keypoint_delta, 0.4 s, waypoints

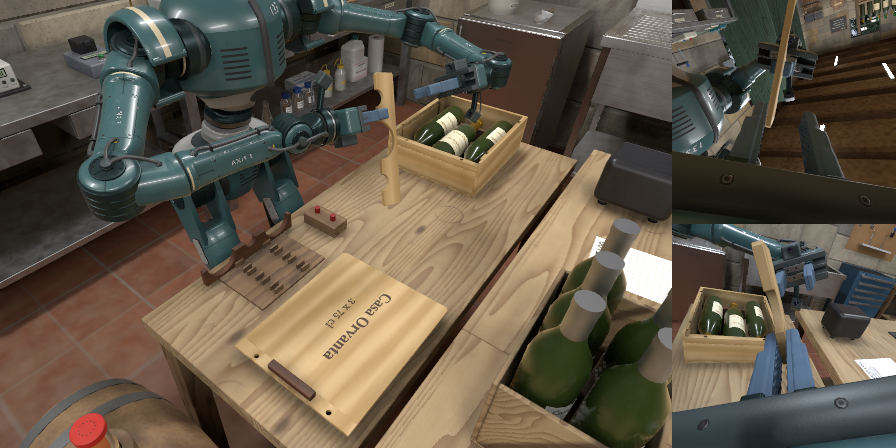R 89 411 848, 81 10 58, 56 -46 -69, 7. L 190 391 915, -85 0 -53, 46 -50 -73, 32. Base. Camera 1537, 0 63 77, 100 0 0

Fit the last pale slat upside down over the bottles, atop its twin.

R521494515505447496494452504 L500499500501502501501501501 B500500500
